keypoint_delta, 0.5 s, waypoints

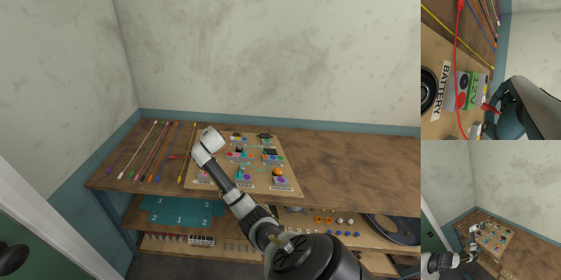R 41 485 636, 50 67 55, -72 -3 70, 1, tips 18 35 106, 19 56 108, 6 45 63, -10 43 56, -22 41 51. Base. Head -41 34. Camera 561, 2 60 80, 100 -4 0

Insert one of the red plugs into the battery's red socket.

R500515499496499504503500498t501506497i501494497m500499500r500500500l500500500 B500500500
